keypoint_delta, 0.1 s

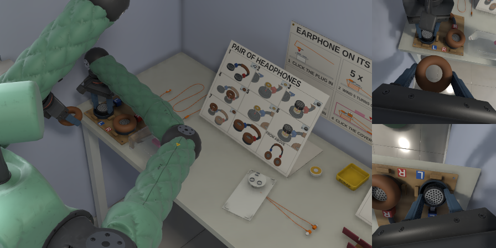R -296 1289 1534, 0 100 0, -89 0 45, 50. L -385 1212 1398, 44 82 37, 64 0 -77, 79. Camera 1324, 0 67 75, 100 -1 0

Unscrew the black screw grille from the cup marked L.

R501500501497500532502500466 L500500500495500507507500492
